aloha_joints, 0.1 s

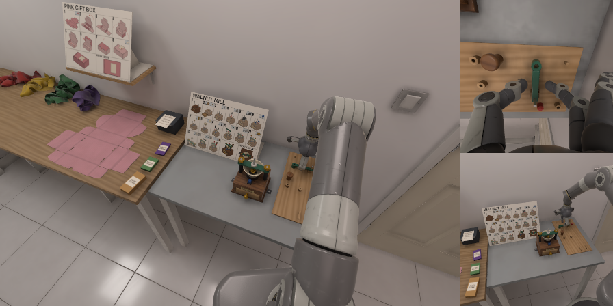R joints 22 60 1 73 -15 52 -9, 692 -249 61, 4 -2 -100, 90 -43 4, 34, tips 0 -30 176, 30 120 161, 0 27 178, -30 125 157. Torso joints 812. Base. Camera 19 152 900, 67 -4 -74, -6 -100 0
[0.381, 1.044, 0.012, 1.281, -0.257, 0.902, -0.152, 0.22, 0.000, -0.030, 0.176, 0.030, 0.120, 0.161, 0.000, 0.027, 0.178, -0.030, 0.125, 0.157, 0.812, 0.000, 0.000, 0.000]

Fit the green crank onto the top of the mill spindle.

[0.380, 1.045, 0.012, 1.287, -0.254, 0.887, -0.147, 0.22, 0.000, -0.029, 0.175, 0.030, 0.124, 0.157, 0.000, 0.028, 0.178, -0.030, 0.124, 0.157, 0.812, 0.000, 0.000, 0.000]
